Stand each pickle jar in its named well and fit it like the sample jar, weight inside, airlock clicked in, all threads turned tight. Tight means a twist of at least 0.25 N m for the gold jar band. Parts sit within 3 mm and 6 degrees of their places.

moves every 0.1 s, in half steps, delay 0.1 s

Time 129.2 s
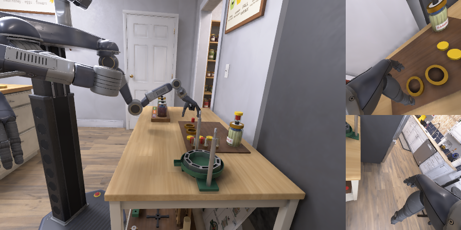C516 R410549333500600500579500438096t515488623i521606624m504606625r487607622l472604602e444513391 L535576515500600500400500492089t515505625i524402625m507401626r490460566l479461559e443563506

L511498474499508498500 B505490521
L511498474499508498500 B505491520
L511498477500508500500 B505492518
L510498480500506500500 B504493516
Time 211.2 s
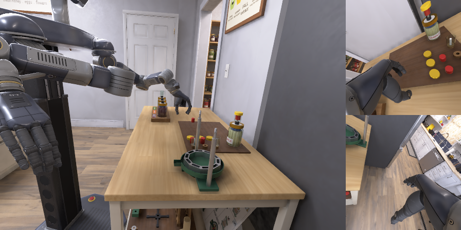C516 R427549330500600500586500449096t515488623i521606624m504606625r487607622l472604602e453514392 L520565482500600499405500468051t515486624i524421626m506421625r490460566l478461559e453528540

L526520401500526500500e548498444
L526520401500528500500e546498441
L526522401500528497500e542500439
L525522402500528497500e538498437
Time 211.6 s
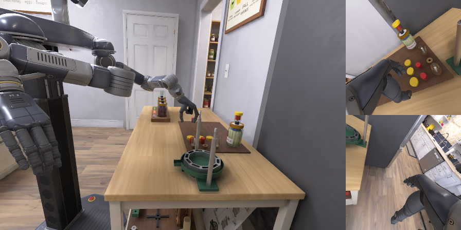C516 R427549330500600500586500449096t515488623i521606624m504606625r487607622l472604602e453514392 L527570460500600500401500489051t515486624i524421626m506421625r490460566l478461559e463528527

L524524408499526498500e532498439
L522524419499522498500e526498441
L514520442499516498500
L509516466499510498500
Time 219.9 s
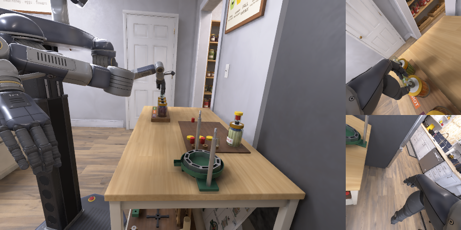C516 R427549330500600500586500449096t515488623i521606624m504606625r487607622l472604602e453513392 L484552589501600500492501400025t515474624i525435625m506434625r490458556l478459551e406526562

L499522498
L497524500e494504499
L499524498
hold
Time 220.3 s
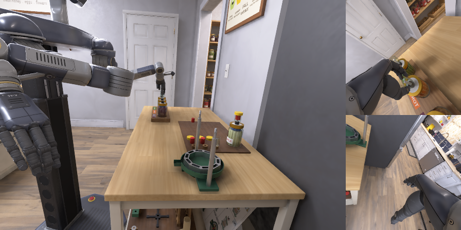C516 R427549330500600500586500449096t515488623i521606624m504606625r487607622l472604602e453514392 L484553589501600501492501400025t515474624i525435625m506434624r490458556l478459551e406526562

L499522498
hold
L499518498t502476493i498512497m499511497r500499500
L499508498t500494499i499503499m500503499r500499500
L499498498t500501500i500499500m500499500r500501500
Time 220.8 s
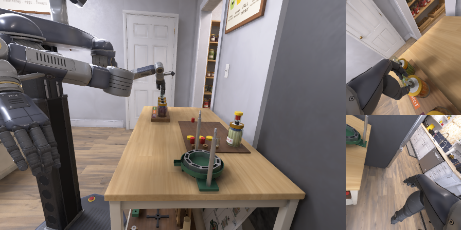C516 R427549330500600500586500449096t515488623i521606624m504606625r487607622l472604602e453514392 L484553589501600501492501400026t515475624i525434625m506434625r490457556l478459551e406525562

L499496498t500502500i500498500m501498500r500501500
L496492498t500503500i500497500m500497500
L496486498t500505500i500495500m500495500r500500501l500500501
L498478497t501511500i500489500m500487500r500500503l500501503
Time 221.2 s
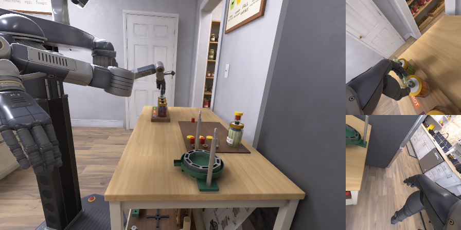C516 R428549330500600500586500449096t515488623i521606624m504606625r487607622l472604602e453514392 L484551589500600500492500400033t515478624i525431625m506430625r490458556l478459551e406525562

L498466497t501508500i499490500m500491500r500501504
L503458490500504500500r500501507l501502505
L517456463500516500500l501500504e518474507
L531460435500526500500r500500504l500500503e522476506
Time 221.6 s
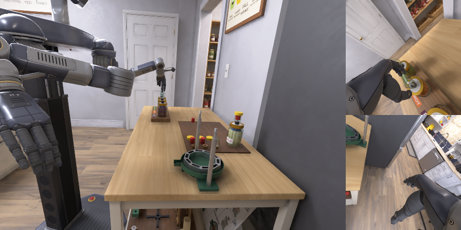C516 R427549330500600500586500449096t515488623i521606624m504606625r487607622l472604602e453513392 L486543585500600500486500401051t515486624i524421625m506421625r490460563l479461556e408520563

L539478419500532500500r500500502l500500502
L543496411500536500500t500499500r500500502l500500502
L543506411500536500500
L543512411500536500500l501500501e534506492
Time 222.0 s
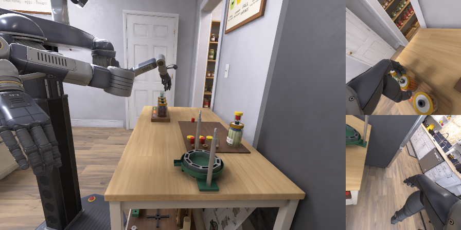C516 R427549330500600500586500449096t515488623i521606624m504606625r487607622l472604602e453514392 L496541567500600500461500408050t515486624i524421625m506421625r490459566l478460559e415520563

L545516410500536500500e534506492
L545518410499536498500e539508489
L545518410499536498500e540508487
L543518411500536500500e542508486
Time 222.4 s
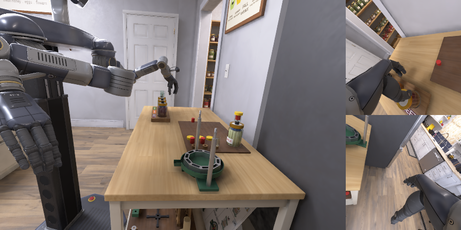C516 R427549330500600500586500449096t515488623i521606624m504606625r487607622l472604602e453514392 L506546547500600500437500423050t515486624i524421625m506421625r490459566l479460559e424522561

L543518411500536500500e544508482
L543520411499536498500e545506480
L543520411499536498500e546504478
L545520410500536500500e549504476
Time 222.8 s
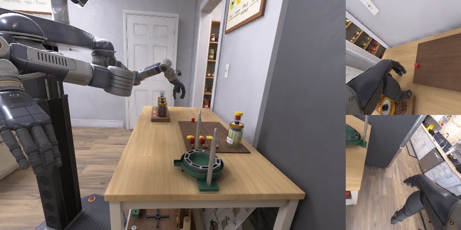C516 R427549330500600500586500449096t515488623i521606624m504606625r487607622l472604602e453513392 L517550527500600500418500443050t515486624i524421625m506421625r490459566l479460559e434523556

L545518410500538500500e550504473
L543518411499536498500e547506470
L543520411499536498500e548504467
L543520411499536498500e548502464
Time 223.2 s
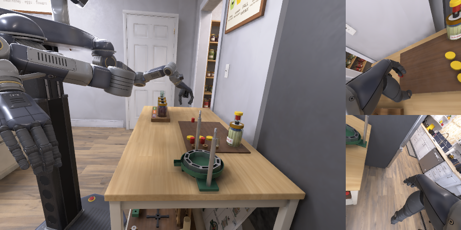C516 R428549330500600500586500449096t515488623i521606624m504606625r487607622l472604602e453513392 L527555507500600500405500469050t515486624i524421625m506421625r490459566l479460559e445523550

L543518411499536498500e549500462
L543518411499536498500e549498459
L545518410500536497500e548496454
L545518412500536497500e548496450
